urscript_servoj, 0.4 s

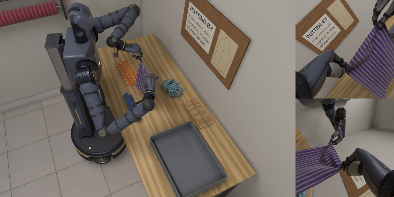R joints 13 43 7 112 126 -69 -87, 458 -197 319, 49 72 -49, -30 67 68, 0, tips 10 47 122, 21 47 125, 1 52 127, -13 47 122, -27 49 109. L joints 103 16 -90 141 48 -113 110, 395 14 311, 38 4 -92, -92 10 -37, 0, tips 15 -45 123, 22 -52 126, 3 -46 124, -13 -47 122, -28 -49 109. Torso joints 699. Base. Camera 300 -1175 1414, 8 60 -79, 99 -12 1
servoj([0.2288, 0.7554, 0.1167, 1.9632, 2.2041, -1.1964, -1.5190]) # right
rq_move(255) # right
set_thumb([0.010, 0.047, 0.122]) # right
set_index([0.021, 0.047, 0.125]) # right
set_middle([0.001, 0.052, 0.127]) # right
set_ring([-0.013, 0.047, 0.122]) # right
set_little([-0.027, 0.049, 0.109]) # right
servoj([1.7934, 0.2810, -1.5766, 2.4647, 0.8455, -1.9682, 1.9125]) # left
rq_move(255) # left
set_thumb([0.015, -0.045, 0.123]) # left
set_index([0.022, -0.052, 0.126]) # left
set_middle([0.003, -0.046, 0.124]) # left
set_ring([-0.013, -0.047, 0.122]) # left
set_little([-0.028, -0.049, 0.109]) # left
set_torso([0.699])
set_base([0.000, 0.000, 0.0000])

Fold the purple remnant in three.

servoj([0.2519, 0.7663, 0.0472, 1.9410, 2.1331, -1.1454, -1.4679]) # right
set_thumb([0.020, 0.077, 0.105]) # right
set_index([0.019, 0.029, 0.116]) # right
set_middle([0.005, 0.039, 0.120]) # right
servoj([1.8473, 0.3171, -1.6968, 2.4276, 0.8423, -1.8437, 1.9639]) # left
set_thumb([0.020, -0.076, 0.106]) # left
set_index([0.019, -0.028, 0.115]) # left
set_middle([0.005, -0.040, 0.120]) # left
set_torso([0.700])
set_base([0.000, 0.000, 0.0001])
